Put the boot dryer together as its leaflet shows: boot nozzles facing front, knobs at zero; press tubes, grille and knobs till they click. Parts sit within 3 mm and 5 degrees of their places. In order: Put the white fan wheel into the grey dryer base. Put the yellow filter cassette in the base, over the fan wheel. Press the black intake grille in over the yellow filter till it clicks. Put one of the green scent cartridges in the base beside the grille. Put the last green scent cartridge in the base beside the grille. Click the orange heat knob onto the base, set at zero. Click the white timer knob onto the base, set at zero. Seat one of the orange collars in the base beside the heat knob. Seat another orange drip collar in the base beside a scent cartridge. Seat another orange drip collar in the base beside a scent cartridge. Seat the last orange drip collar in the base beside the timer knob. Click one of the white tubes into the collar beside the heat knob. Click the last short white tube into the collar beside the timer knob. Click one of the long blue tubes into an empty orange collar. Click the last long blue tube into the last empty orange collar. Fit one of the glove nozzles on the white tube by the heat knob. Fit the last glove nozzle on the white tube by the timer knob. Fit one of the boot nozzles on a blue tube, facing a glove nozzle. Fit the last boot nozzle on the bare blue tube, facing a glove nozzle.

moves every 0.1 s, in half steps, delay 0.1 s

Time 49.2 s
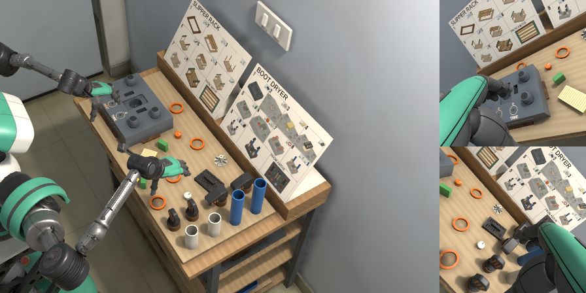C551 R474840486500600500567500575096t515488623i521606624m504606625r487607622l472604602e415809396 L416835557500600501435500424096t515512623i521394624m504394625r487393622l472396602e330806583

hold
B502498498
B507491493
B514482487
B520474481
B526467475
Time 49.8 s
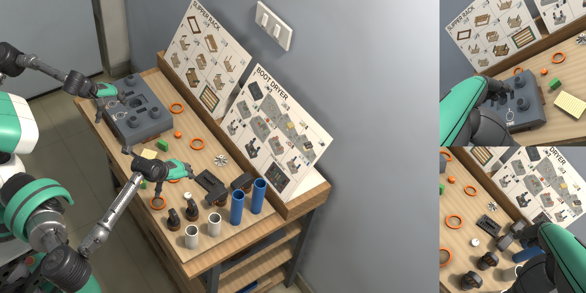C551 R480839482501600500569500573096t515488623i521606624m504606625r487607622l472604602e418809394 L424835554500600501433501426096t515512623i521394624m504394625r487393622l472396602e337806583

B530460470
B534455467
R502500498 B536453465
B537451463
L500500500 B536451463
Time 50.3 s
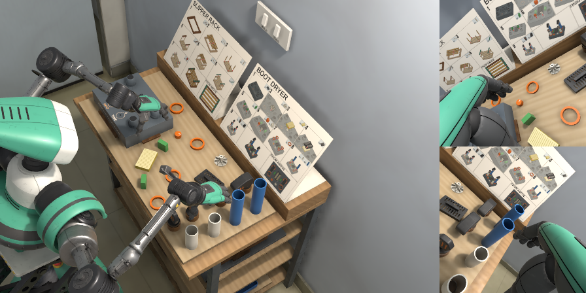C551 R509840461500600500577500564096t515488623i521606624m504606625r487607622l472604602e436809382 L462835539500600501424500435096t515512623i521394624m504394625r487393622l472396602e375806578

B535454466
B532458469
B528463472
B523470477
B517479484
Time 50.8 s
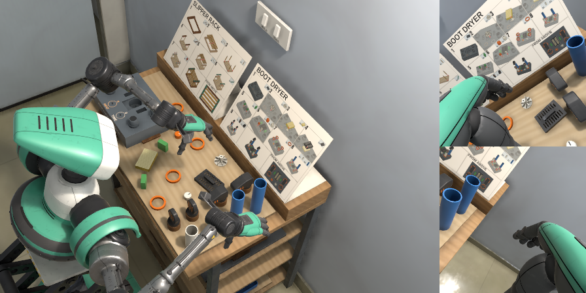C551 R534840437500600500584500555096t515488623i521606624m504606625r487607622l472604602e453809366 L497835519499600501417500444096t515512623i521394624m504394625r487393622l472396602e417806568

B510488491
hold
hold
hold
hold
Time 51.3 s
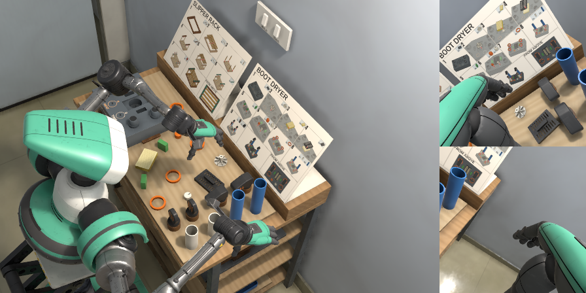C551 R538840432500600500585500553096t515488623i521606624m504606625r487607622l472604602e457809362 L503835516500600501416500446096t515512623i521394624m504394625r487393622l472396602e428806565

hold
R500496500 L500496500
R496480498e511506491 L496478498e512514501
R494460497502500498500e518502484 L494458497502500498500e520516496
R496446497e520488483 L496446497e517506490
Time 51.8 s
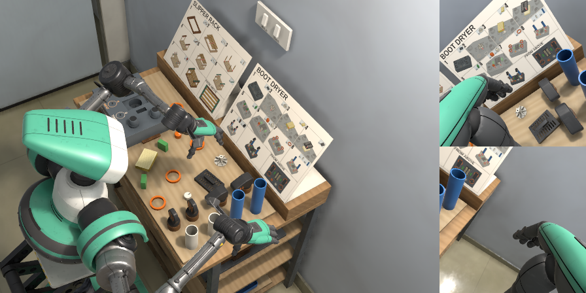C551 R538837432500600500585500553096t515488623i521606624m504606625r487607622l472604602e458809361 L503832515500600501416500446096t515512623i521394624m504394625r487393622l472396602e429807565

R498444496e523480489 L498444498e512500486
R500450500e524476495 L500450500e510496485
R502458504e520476496 L502460504e506496485
R502464504498500500500e518474498 L502466504e506498483
R502470502e514472496 L502472504e506504483
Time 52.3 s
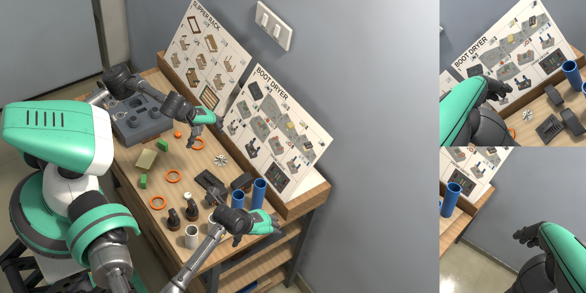C551 R538824432501600501585499553096t515488623i521606624m504606625r487607622l472604602e463805358 L502818515500600502416501446096t515512623i521394624m504394625r487393622l472396602e432807561

R502488502498500502500e510480499 L502488502498500502500e508518485
Re506494499 L502502502e509522489
hold
hold
hold
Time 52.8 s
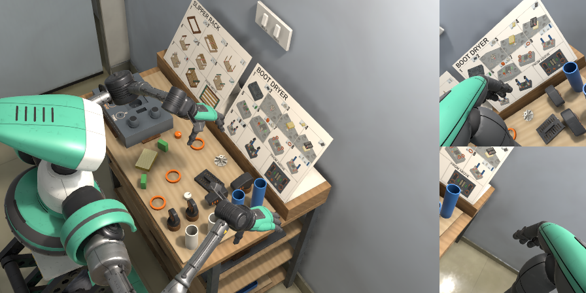C551 R539822432500600500585500553096t515488623i521606624m504606625r487607622l472604602e466801358 L503817516499600501416500446096t515512623i521394624m504394625r487393622l472396602e433810558

hold
hold
Li501500500r500513502l500503502
Li502500500m501500500r500540494l502524507
L500498500m502500500r502561468l506556494
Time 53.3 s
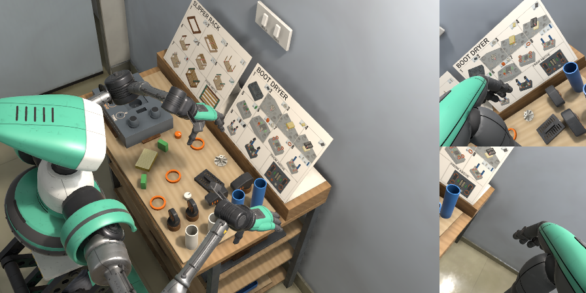C551 R538821432500600500585500553096t515488623i521606624m504606625r487607622l472604602e466801358 L503816516499600501416500446096t515512623i522394624m504394625r487400623l472397603e433810558

Li502500500m502500500r503552450l507561465
Lr502525454l504539454
Lr501505474l502511464
Ll500500488
Ll501500498
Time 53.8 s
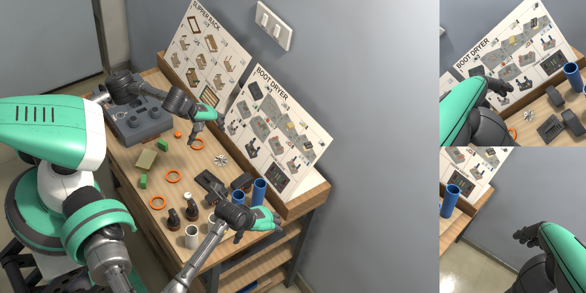C551 R538821432500600500585500553096t515488623i521606624m504606625r487607622l472604602e466801358 L503816515499600501416500446096t515512623i524395624m506394625r490460569l478462563e433810558

L500504502500498500500r500500498l501500498
L508518513500492500500e495498507
L516542532502482500500e488494516
L521566554502470500500e477490527
L521584574500462500500l500499499e472488532
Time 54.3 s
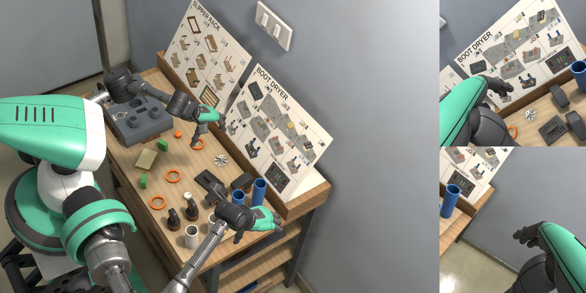C551 R538821432500600500585500553096t515488623i521606624m504606625r487607622l472604602e466801358 L505823520499600502421500438096t515512623i524395624m506394625r490460566l479462561e432809559

L517594593500456500500e470488532
L508592602500456500500e468490532
L499582597500460498500e467492530
L493562577500468498500e473492523
L494536547500480498500e484498514
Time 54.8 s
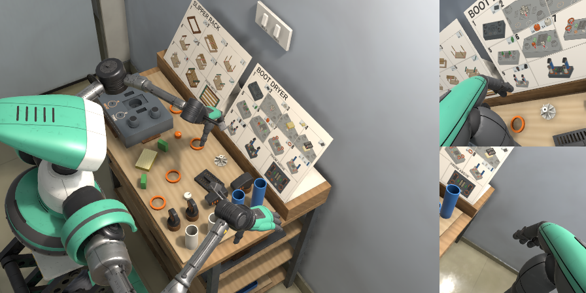C551 R539821432500600500585500553096t515488623i521606624m504606625r487607622l472604602e466801358 L508846544499600501450501414096t515512623i524395624m506394625r490460566l479461560e425807568

L496514519e495498505
hold
hold
hold
L500484500t500497501i500506501m500503500
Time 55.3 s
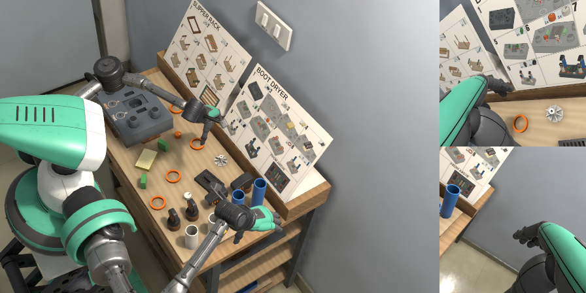C551 R538821432500600500585500553096t515488623i521606624m504606625r487607622l472604602e466801358 L507849548500600501455501411096t515512623i524395624m506394625r490460566l479461560e422806569

L500468500t500492501i500511501m500508500
L500448500t500488501i500514501m500512500
L500434498t500489500i500512500m500512500
L500414500t500489500i500511500m500512500
L500402500t500488500i500511500m500512500e504454481
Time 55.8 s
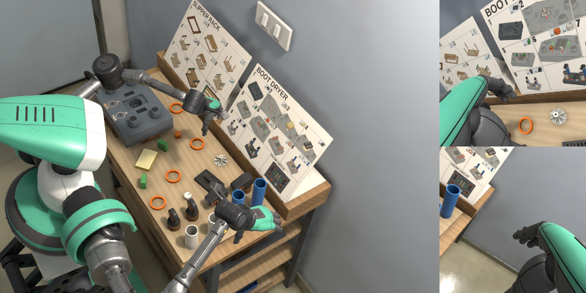C551 R538821432500600500585500553096t515488623i521606624m504606625r487607622l472604602e466801358 L507837548500600501455501411075t515499624i524411626m506407625r490460566l479461560e423802568

L502392500t500486500i500511500m500512500e501448476
L502388500t500488500i500511500m500512500e505448471
L504390502t500489500i500511500m500512500e500436464
L504390502t500490500i500506500m500511500e499428456
L506390503i500505500m500505500e500430448
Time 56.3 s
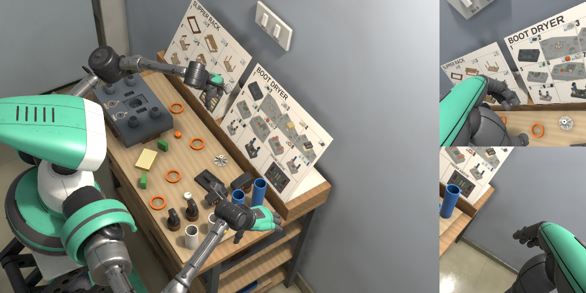C551 R538821432500600499585500553096t515488623i521606624m504606625r487607622l472604602e466801358 L508808548500600501455500411040t515482624i524428626m506426625r490460566l479461560e423788561

L511398507t500497500i500502500m500503500e506446445
L524444513t500501500
L535502520t500495499i500504499m500504499r500500499l500500499
L535558522t500498500i500500499m500501500r500501500l500500499
L526592517t500496499i500502499m500502499r500500499
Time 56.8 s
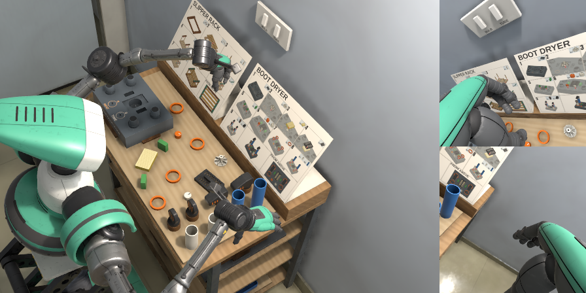C551 R538821432500600500585500553096t515488623i521606624m504606625r487607622l472604602e466801358 L514795551500600501455500411028t515476624i524433625m506432625r490460566l479461559e426779550

L516606512t500501500i500498500m500499500r500500501l500500501e499540538
L509608509l500500501
L507608505
L507610505
L507610505e501542524
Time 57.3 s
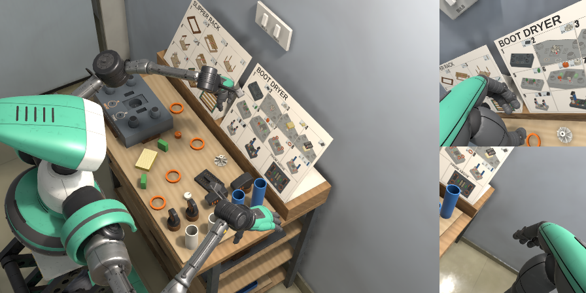C551 R538821432500600500585500553096t515488623i521606624m504606625r487607622l472604602e466801358 L518823554500600501455501411029t515475624i524431625m506431625r490460566l478461560e427790558

L504610503e504548520
L502608504
L502608504
L502610502
L502608502
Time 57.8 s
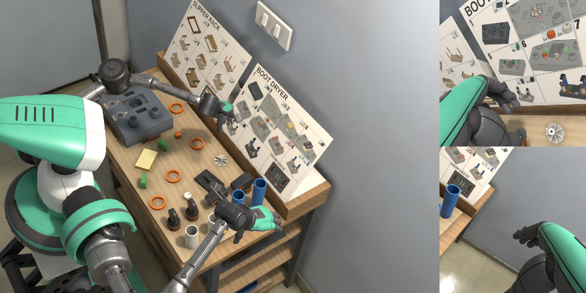C551 R538821432500600500585500553096t515488623i521606624m504606625r487607622l472604602e466801358 L519853555500600501455501411029t515475624i524431625m506431625r490460566l478461560e427803564

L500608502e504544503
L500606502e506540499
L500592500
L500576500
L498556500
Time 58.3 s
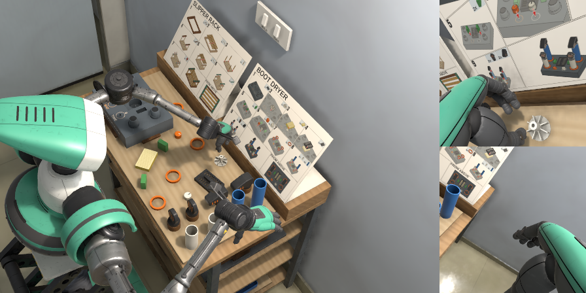C551 R538821432500600500585500553096t515488623i521606624m504606625r487607622l472604602e466801358 L519879556500600501454501411029t515475624i524431625m506431625r490460566l478461560e429815564

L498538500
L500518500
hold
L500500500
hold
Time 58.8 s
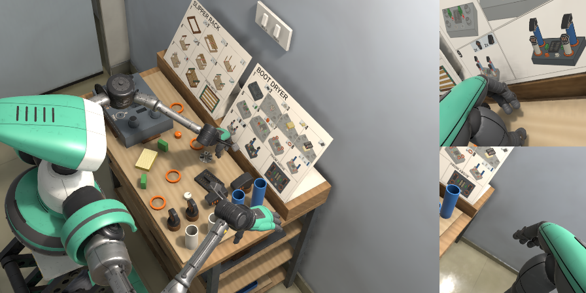C551 R538821432500600500585500553096t515488623i521606624m504606625r487607622l472604602e466801358 L519887556500600501455501411029t515475624i524431625m506431625r490460566l478461560e430820563

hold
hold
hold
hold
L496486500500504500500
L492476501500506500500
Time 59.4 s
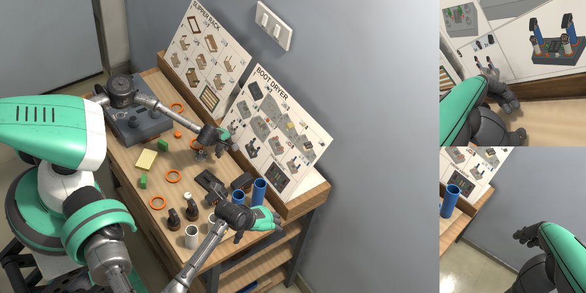C551 R538821432500600500585500553096t515488623i521606624m504606625r487607622l472604602e466801358 L519887556500600501455501411029t515475624i524431625m506431625r490460566l478461560e430820563

L477472507500514500500
L459476511500522500500e455476544
L440486517500528500500e434476556
L430494518500532500500
L434508518500530502500
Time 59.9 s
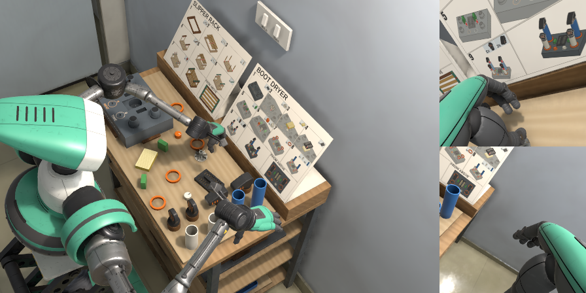C551 R539821432500600500585500553096t515488623i521606624m504606625r487607622l472604602e466801358 L511881558500600501441501419029t515475624i524431625m506431625r490460566l478461560e420815572

L447518514500526502500
L469526508498516500500
L486526502498508500500
L498518500
hold
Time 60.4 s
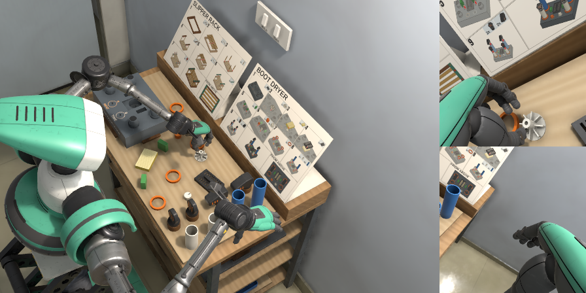C551 R538821432500600500585500553096t515488623i521606624m504606625r487607622l472604602e466801358 L500886561500600501427501432029t515475624i524431625m506431625r490460566l478461560e407816581

L500500500
hold
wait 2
L500510500t500496501i500503501m500504501
L500520500
L500526500t500496500i500504500m500505500
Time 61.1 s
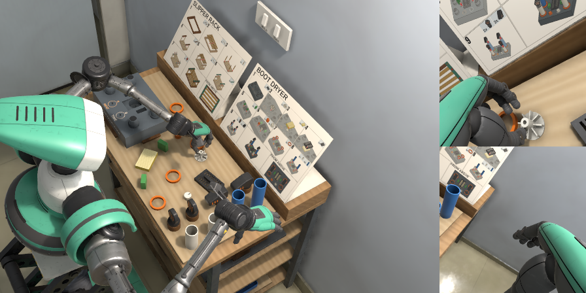C551 R538821432500600500585500553096t515488623i521606624m504606625r487607622l472604602e466801358 L500887561500600501427501432028t515475624i524431625m506432625r490460566l478461560e407817581

L500522502t500495500i500506500m500506500
L500520500t500495500i500506500m500506500e506502497
L500516500i500505500m500505500
L500508500t500495500i500506500m500506500
L498506500t500495500i500506500m500506500
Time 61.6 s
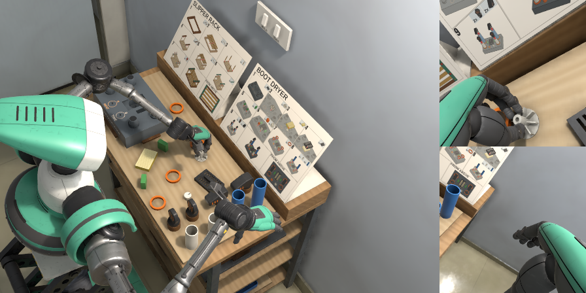C551 R538821432500600500585500553096t515488623i521606624m504606625r487607622l472604602e466801358 L500893561500600501427501432013t515468625i524439626m506440626r490460566l478461560e408819580

Lt500497500i500506500m500506500
Lt500495498i499503498m500502498r500500499l501500499
Lt501488496i498504498m500504497r500500497l501500497
L500500500t502481493i498506497m500506496
L500488500i498508497m500507496r500500497
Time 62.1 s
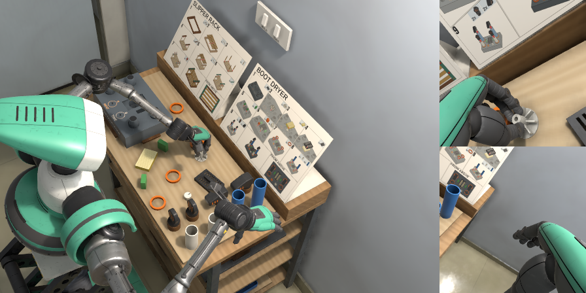C551 R538821432500600500585500553096t515488623i521606624m504606625r487607622l472604602e466801358 L500894561500600501427501432007t515466625i524443626m506444625r490460565l479461559e408819580

L498472502t501482494i498509497m500508497r500500497l501500497
L495454505t501483494m499508496
L487442510500502500500r500500497
L472430521500504500500i498510496r500500497l500500498
L458426533500506502500e440464521
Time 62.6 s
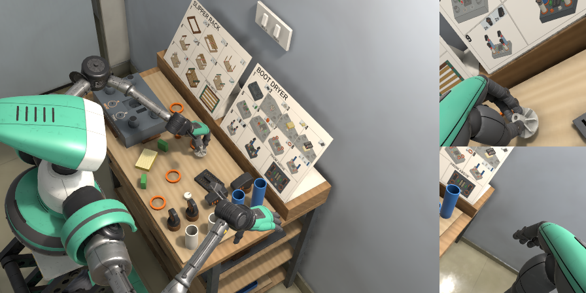C551 R538821432500600500585500553096t515488623i521606624m504606625r487607622l472604602e466801358 L499886562500600501426501432006t516464624i523442626m506444625r490460561l479461555e405816582

L443434545500506502500t500484494r500499497l500500498e424468523
L434444554500506500500e408480523
L424458559e403490518
L423464564500504500500r500499499l500499499
L419474564500506502500
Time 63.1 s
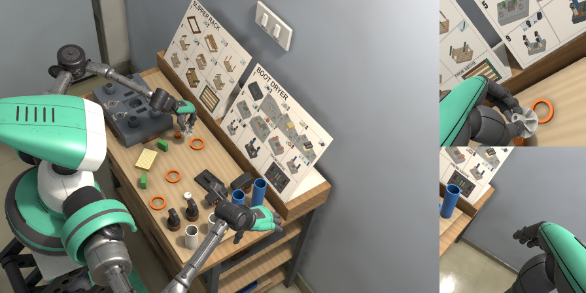C551 R538821432500600500585500553096t515488623i521606624m504606625r487607622l472604602e466801358 L484870574500600501423501436006t516464624i523442625m505444625r490459557l479461553e384810587

L419480564500506502500
L419482566500506500500r499499499l500499499
L419486568500506500500
L417490566
L417492566500504502500
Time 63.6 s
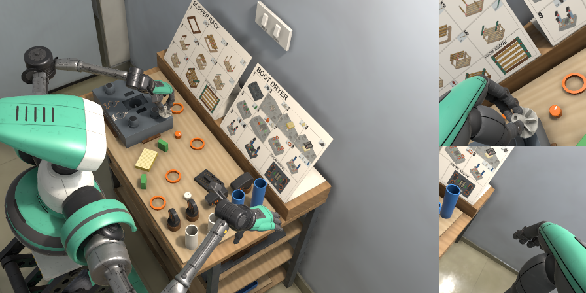C551 R538821432500600500585500553096t515488623i521606624m504606625r487607622l472604602e466801358 L462864591500600501420501440006t516464624i523442625m505444625r490458556l478459551e357814586

L417498566500506502500
L417504566500506500500
L421516564500504500500
L426528559500504502500
L445542545498504502500e467516476
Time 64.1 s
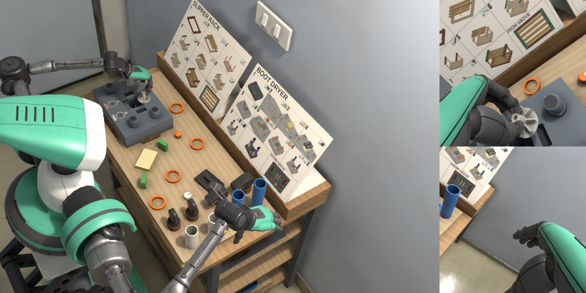C551 R538821432500600500585500553096t515488623i521606624m504606625r487607622l472604602e466801358 L441865609500600501417501444006t516464624i523442625m505444625r490458556l478459551e337819578

L465550528e480514484
L484544516500502500500
L495530507t499484495r500499500l500499500
L498516500
L500506498
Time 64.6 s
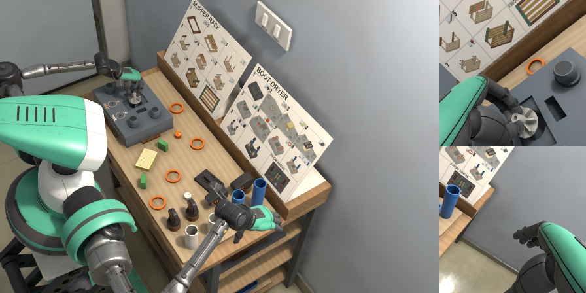C551 R538821432500600500585500553096t515488623i521606624m504606625r487607622l472604602e466802358 L432876616500600500416500446006t516464624i523442625m505444625r490458556l478459551e332821575

hold
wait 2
L500498500
hold
L500496500
hold
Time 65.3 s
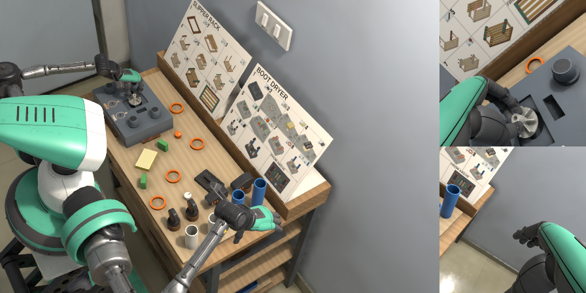C551 R538821432500600500585500553096t515488623i521606624m504606625r487607622l472604602e466802358 L432877616499600500416500446006t515464625i523443625m505444625r490457556l478458551e332821575

hold
L500500500
hold
L500502498
L500504498
L500506498502500498500
L500510498
L500516498
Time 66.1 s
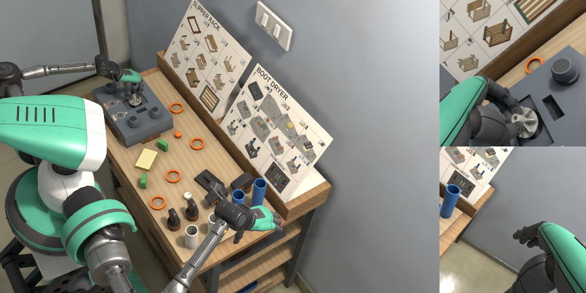C551 R538821432500600500585500553096t515488623i521606624m504606625r487607622l472604602e466802358 L432877616500600501416501446006t515464625i523443625m505444625r490457556l478458551e332821575

L500520498
L500526500
L500530500
L500528500
L500526500
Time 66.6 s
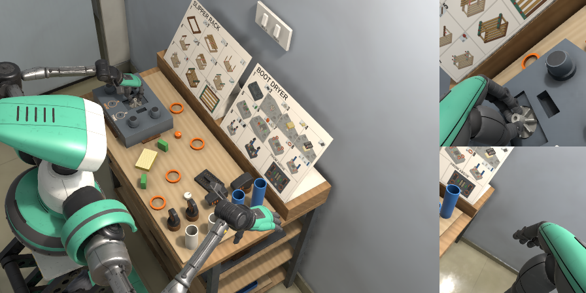C551 R538821432500600500585500553096t515488623i521606624m504606625r487607622l472604602e466802358 L432883615500600501416501446006t515464625i523443625m505444625r490457556l478458551e332821575

L500522500
L500516500
L500508500
Lt500483493i499509497m500507497
L500504500
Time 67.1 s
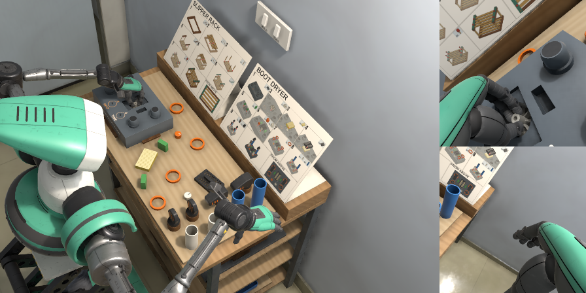C551 R538821432500600500585500553096t515488623i521606624m504606625r487607622l472604602e466802358 L432888616501600501416501446006t515465625i523443625m505444625r490457556l478458551e333821576

hold
hold
L500506500t500491498i499504499m500503499
Lt500500501i499500500m499500500
Lt500501500i500499500m500499500
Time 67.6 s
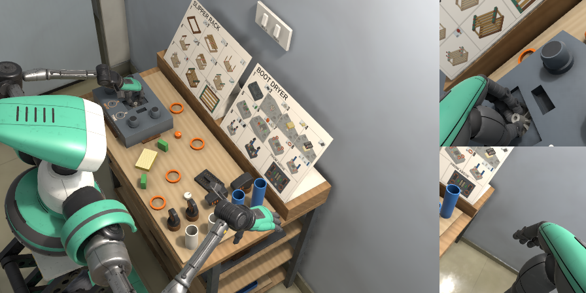C551 R538821432500600500585500553096t515488623i521606624m504606625r487607622l472604602e466802358 L432888616501600502416502446006t515465624i524443625m506444625r490457556l478458551e333821576

Lt500501500i500498500m500498500
Lt500501499i500498500m500496500
L498504500t500501499i500497499m500495500
L498500500t500503499i500496500m500493501
L500494500m500492502
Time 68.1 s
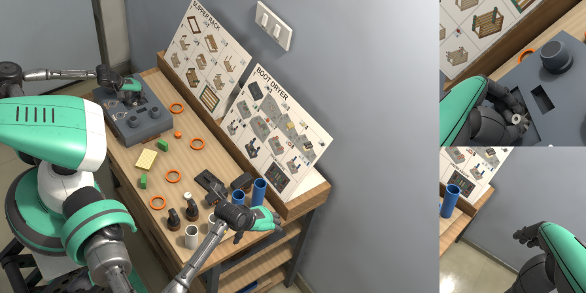C551 R538821432500600500585500553096t515488623i521606624m504606625r487607622l472604602e466802358 L432888615501600502416502446011t515468624i524441625m505444624r490457556l478458551e333821576

L502488502t500502500m500492502
L500484500i500499500m500494501r500500501l500500501
L500484500t500499500m500498500r500501502
L500486500m501501500l501502503
Lr500502506l501502505
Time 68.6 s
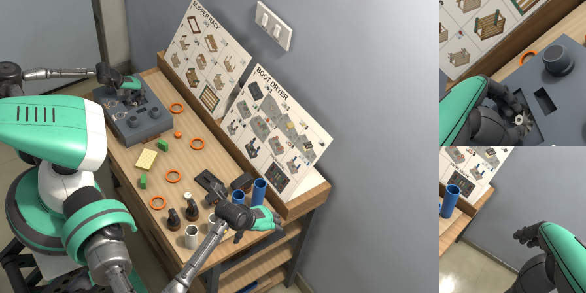C551 R538821432500600500585500553096t515488623i521606624m504606625r487607622l472604602e466802358 L432885616500600501416501446019t515470624i524437625m505435625r490458557l478458552e332821575

Ll501501504
Ll500500502
Lr500500502l500500502
Lr500500502
Lr500500502
L500492498t500506501i500494500m500494500r500500502l500500501
